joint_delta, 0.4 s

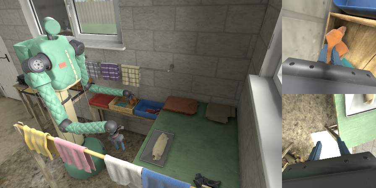R joints 18 7 0 93 7 -97 -90, 808 -311 938, 24 0 -97, 97 0 24, 47. L joints -16 11 17 95 -28 -74 -6, 430 640 718, 0 67 -74, 1 -74 -67, 12. Torso joints 944. Base. Camera 1359 -1054 1974, -36 77 -53, 92 39 -6

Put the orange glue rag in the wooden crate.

L505495506489546502481494 B500500500
